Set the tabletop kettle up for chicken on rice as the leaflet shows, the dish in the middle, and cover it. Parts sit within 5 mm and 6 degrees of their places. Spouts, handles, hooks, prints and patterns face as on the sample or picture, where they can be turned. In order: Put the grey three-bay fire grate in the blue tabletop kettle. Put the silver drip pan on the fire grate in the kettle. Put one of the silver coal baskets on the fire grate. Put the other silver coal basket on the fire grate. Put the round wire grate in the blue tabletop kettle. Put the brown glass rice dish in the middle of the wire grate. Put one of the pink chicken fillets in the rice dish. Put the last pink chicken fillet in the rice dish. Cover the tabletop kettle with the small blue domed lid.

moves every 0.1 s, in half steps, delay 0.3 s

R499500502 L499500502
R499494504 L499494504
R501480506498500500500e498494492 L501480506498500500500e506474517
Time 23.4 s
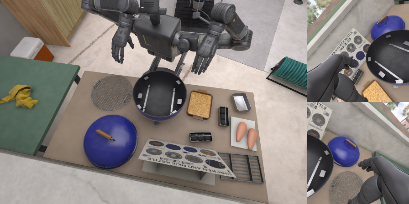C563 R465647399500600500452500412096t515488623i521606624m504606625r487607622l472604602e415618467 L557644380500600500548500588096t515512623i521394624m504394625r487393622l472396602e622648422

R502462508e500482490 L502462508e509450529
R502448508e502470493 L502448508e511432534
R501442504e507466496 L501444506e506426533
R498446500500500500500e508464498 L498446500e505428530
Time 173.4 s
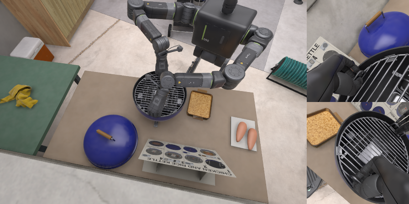C563 R518694403507592540500540408002t515539622i520558627m504554623r487557621l472557609e474632474 L500694337501600501555499584011t515464623i521432625m504444624r488441621l473436609e593647359

Rt500484503i500499501l500505500 Li500503501m500486503r500489501
Rm500502501 Lt500501500i500502500m500487503r499490502
R502496500t500501500m500501500 L502502493r499490502
R501492498t500506500 L502496489m501489503
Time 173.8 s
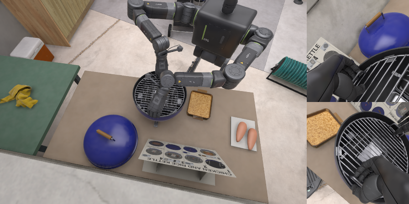C563 R518694403507592540501540408026t515525624i521567625m504565625r487565621l472567609e474632474 L500694337501600501555499584021t515471624i521433625m504438623r488437620l473432609e593647359

R499488496 L501490487500502500500r499491502
R499486496500502500500 L501486485m500490503
R501482498e502488501 L502486491r499495502
R502480500e504482501 L502478493500502500500m499493503
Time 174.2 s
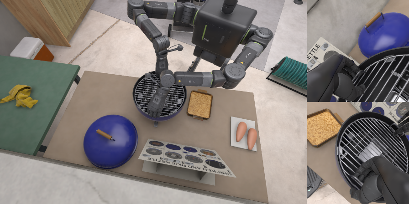C563 R518693403507592540500540408024t515527624i521566626m504565625r487566621l472568610e474632474 L500692337501600500555499584024t515472624i521434625m505432625r488432621l473432609e593646359

R502474500e504486499 L504474499m499497502r500505500
R502468501e503486503 L502466501m500506499r501506499
R502462501 L500458502m500508498r501506499
R502464501 L502460501m500507498
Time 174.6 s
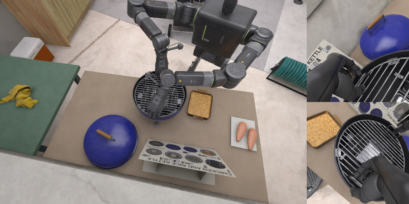C563 R517689403507592540500540408023t515528624i521566626m504565625r487566621l472568610e475629474 L500689335501600501556499583027t515472624i521434625m504425628r487428623l473432609e593644359

R502470500 L502468501
hold
R502496501 Lm500501500
hold
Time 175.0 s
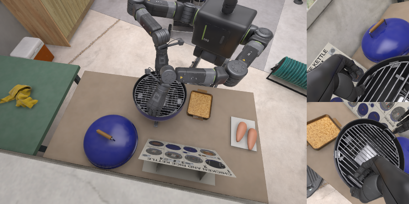C563 R517681403507592539500540408023t515528624i521566626m504565625r487566621l472568610e476626475 L500681336501600501556499583023t515472624i521434625m504433625r488434622l473432609e593640359

hold
Lt500502501i500498501
Lt500510502i499488503m500508494r500505497l500501500
Lt500523502i497475502m501521476r501519485l503513494
Lt500530500i495468498m502522459r502527463l506525480
Lt501529497i496473495m501511464r502519454l506526462
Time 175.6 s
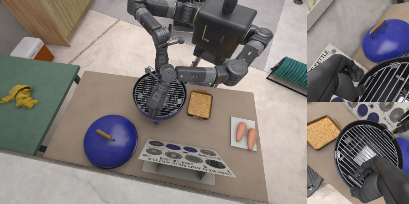C563 R517681403507592540500540408023t515528624i521566626m504565625r487566621l472568610e476626475 L500681336501600501556499583027t515475625i521430627m504436624r488435621l473432609e593640360

Lt500519496i497485496m501501476l502515460
Lm501500489r500499482l501503473
Lt500504499r500500495l500500488
Lm500500497r500500498l501500498
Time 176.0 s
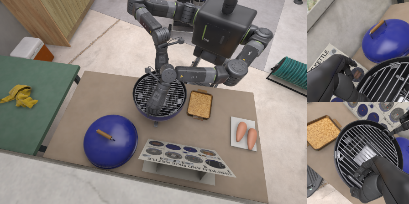C563 R517681403507592540500540408023t515528624i521566626m504565625r487566621l472568610e476626475 L500681336501600501556499583067t515508624i516396624m506456581r490461574l478462572e593640360

Lr500500498l501500498
hold
hold
hold
Ri500501500 Lr500499499
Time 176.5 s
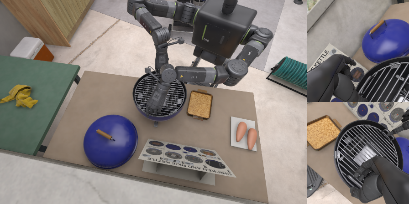C563 R517681403507592540500540408023t515528624i521566626m504565625r487566621l472568610e476626475 L500681336501600501556499583072t515512623i515394623m506456574r490460567l479461560e593640360

Rt500493502i500509502m500494496r500497499l501500500
Rt500480502i498523502m501482481r501484489l503490496
Rt500468500i496530500m501481465r502476471l506475483
Rt500468497i495528496m502486459r503477455l507471464
Ri496518496m501495473r501491462l504483461
Rm501501488r501499476l501496470
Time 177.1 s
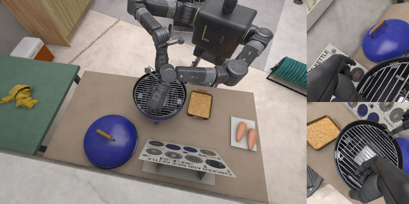C563 R517681403507592540500540408044t515509627i519588628m505548605r488549608l475556604e476626475 L500681336501600501556499583072t515512623i515394623m506456574r490460566l479461559e593640360

Rm500500495r500501493l500500487
Rm500500496r500500498l500500494
Rr500500498l500501497
Rl500501498
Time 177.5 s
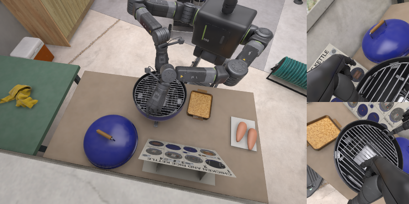C563 R517681403507592540500540408072t515488623i515605624m506544577r490540568l479539563e476626475 L500681336501600501556499583072t515512623i515394623m506456574r490460566l479461559e593640360

hold
hold
R514498488499494502500t500502501i500492502 L521496501500506502500t500493501i500509502e526492479
R526498473495486505500t500504501i500490502 L544492502500514502500t500493502i500509503
R544498452492476508500t500505501i500492501 L574488500503524503500t500484503i500517503m500500498r500500498l500500499
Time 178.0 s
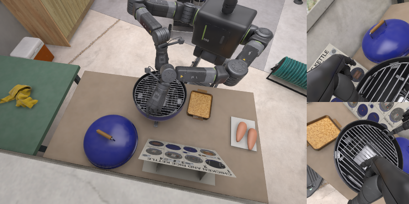C563 R518681403507592540500540408072t515488623i515606624m506544574r490540567l479539560e476626475 L500681336501600501556499583071t515512623i515395624m506456574r490460566l479461559e593640360

R557500439490470509500t500507501 L594486504505532505500t500497500i500502500m500501500r500501500l499500500
R565500439488464509500 L609484506505536505500t500491501i500508501m500500499r500500499l500500499
R570498450488462509500e525490432 L613484507505538505500t500484501i500515501m500500497r500500497l500500498
R572498474485462508500e521486452 L613486507505538503500t500501500i500498500m500500501r500500501l501500501e628508460
